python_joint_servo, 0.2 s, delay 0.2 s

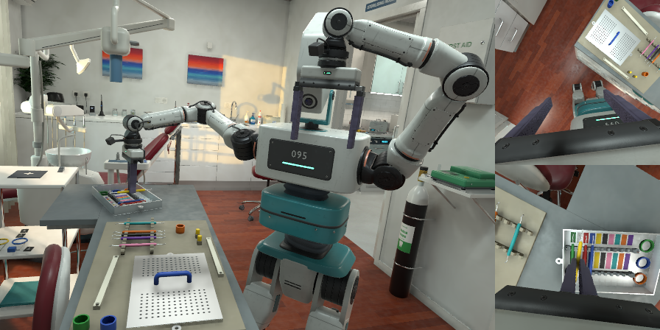R joints 59 121 -72 97 -75 79 2, 193 -651 83, 0 0 -100, -44 -90 0, 7. L joints 156 27 -103 95 -31 104 -112, 287 103 400, 0 0 -100, 0 -100 0, 128. Torso joints 367. Base. Camera 1075 347 497, -85 -48 -21, -50 86 9
right.servo_j([1.026, 2.120, -1.256, 1.689, -1.308, 1.381, 0.042])
right.gripper.move(0.007)
left.servo_j([2.719, 0.477, -1.802, 1.656, -0.535, 1.815, -1.951])
left.gripper.move(0.128)
torso.move(0.367)
base.move(0.000, 0.000, 0.000)

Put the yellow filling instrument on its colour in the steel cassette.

right.servo_j([1.043, 2.107, -1.368, 1.498, -1.289, 1.336, -0.254])
right.gripper.move(0.000)
